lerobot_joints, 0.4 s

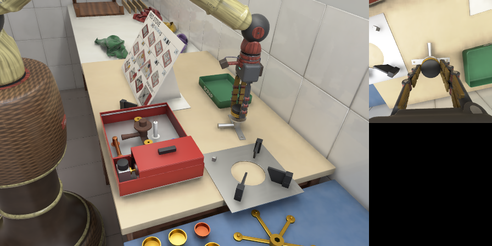R joints 7 56 14 49 0 61 -7, 823 -102 85, 0 0 -100, 1 100 0, 55. Torso joints 250. Base. Camera 473 -925 632, 15 80 -58, 99 -15 5
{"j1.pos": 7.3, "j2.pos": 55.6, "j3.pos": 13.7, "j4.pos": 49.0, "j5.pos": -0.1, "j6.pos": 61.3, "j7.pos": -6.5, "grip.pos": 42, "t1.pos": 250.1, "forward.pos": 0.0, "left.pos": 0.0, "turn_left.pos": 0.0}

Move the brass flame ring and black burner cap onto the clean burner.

{"j1.pos": 7.3, "j2.pos": 56.3, "j3.pos": 14.0, "j4.pos": 48.8, "j5.pos": -0.1, "j6.pos": 60.6, "j7.pos": -6.5, "grip.pos": 38, "t1.pos": 250.1, "forward.pos": 0.2, "left.pos": 0.1, "turn_left.pos": 0.0}
